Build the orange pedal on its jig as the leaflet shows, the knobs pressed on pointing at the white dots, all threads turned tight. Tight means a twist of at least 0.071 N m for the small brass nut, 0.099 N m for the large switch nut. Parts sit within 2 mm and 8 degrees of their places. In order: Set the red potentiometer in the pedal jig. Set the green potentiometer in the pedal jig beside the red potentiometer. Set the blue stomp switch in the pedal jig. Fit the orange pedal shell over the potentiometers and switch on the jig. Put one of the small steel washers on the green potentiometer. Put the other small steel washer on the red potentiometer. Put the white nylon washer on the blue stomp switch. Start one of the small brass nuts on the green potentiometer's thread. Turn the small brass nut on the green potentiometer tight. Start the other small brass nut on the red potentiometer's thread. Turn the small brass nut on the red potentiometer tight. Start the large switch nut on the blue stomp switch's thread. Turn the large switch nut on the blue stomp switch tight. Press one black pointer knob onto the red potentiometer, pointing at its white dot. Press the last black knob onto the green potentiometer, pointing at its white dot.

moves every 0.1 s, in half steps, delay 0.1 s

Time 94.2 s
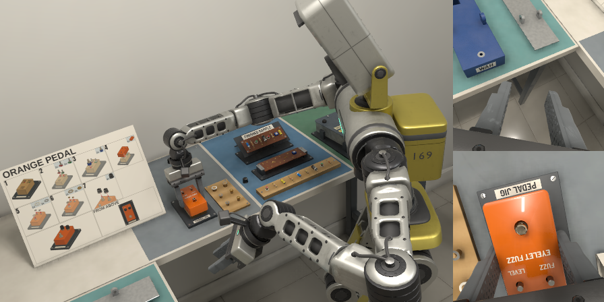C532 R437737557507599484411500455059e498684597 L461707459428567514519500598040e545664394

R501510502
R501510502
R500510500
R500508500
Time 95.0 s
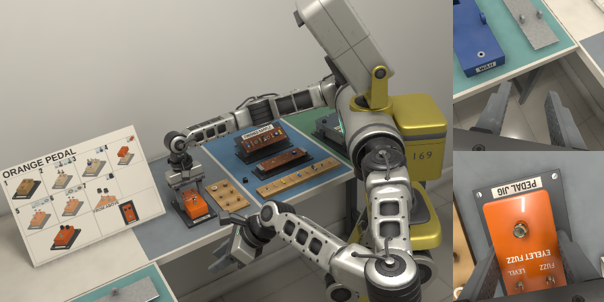C532 R437740557508598484411500455059e499685596 L461707459428567514519500598040e545664394

R500502500500500500500
hold
hold
hold
R502478499
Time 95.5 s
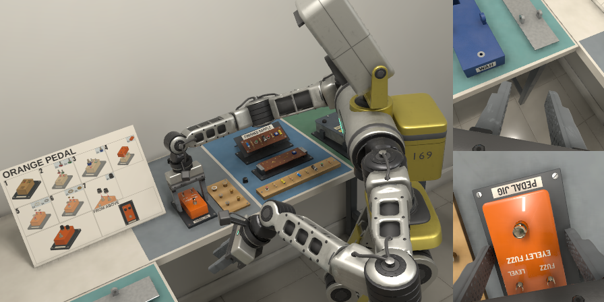C532 R437741557508599485411500454080e499685596 L461707459428567514519500598040e545664394

R504454500
R518438503499502498500
R532438501496510498491
R532456498485528495500
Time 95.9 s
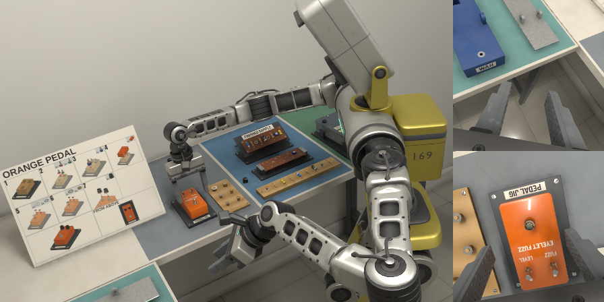C532 R440730557508598484410500456080e499683599 L461707459428567514519500598040e545664394

R527478494476544492484
R525492494471552492500
R526494493470554493492
R530496495469554496500
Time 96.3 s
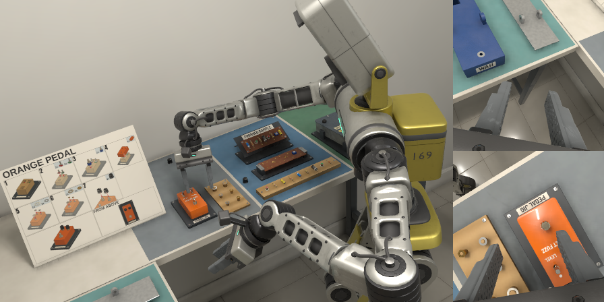C532 R446726556504594465401499488054e504686610 L461708459428567514519500598040e545664394

R533498496469554501492
R536500496472554504500e573544558
R534500497471552507492
R532500498471552511500
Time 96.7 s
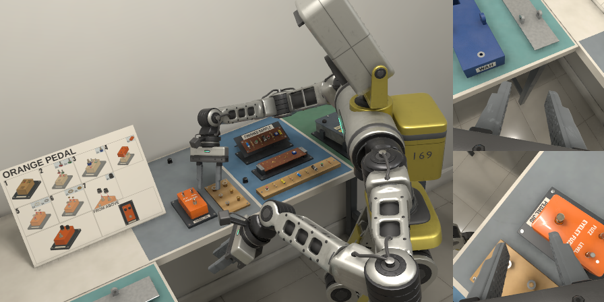C532 R453725555487585449403500524046e518695623 L461707459428567514519500598040e545664394

R531502499474552512493
R524502501477550512500
R517502501478546514496
R515506502483536514500
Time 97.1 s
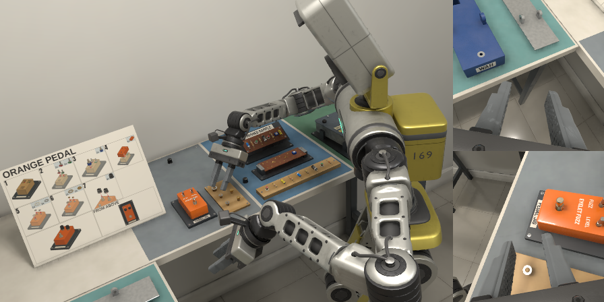C532 R459725556455570444422499563027e535701633 L461707459428567514519500598040e545664394

R514512503488528510500
R515526502494516506500
R514538500
R510538501
